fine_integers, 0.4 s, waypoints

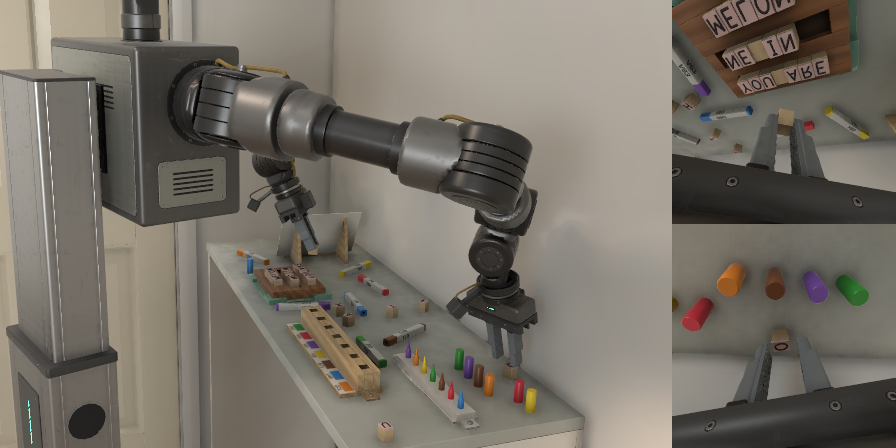R 483 -467 44, 28 0 -96, -1 100 0, 29. L 488 101 100, 27 -34 -90, 78 62 0, 15. Base. Camera -524 -1244 597, 60 75 -26, 78 -62 3
48283,-46695,4368,-141,28619,43,2881,48760,10103,9959,11819,24495,-2678,1466,0,0,0

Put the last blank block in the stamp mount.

48277,-46731,4398,-136,28613,43,2881,44803,25079,9765,11374,24719,-2600,781,7,-1,-3
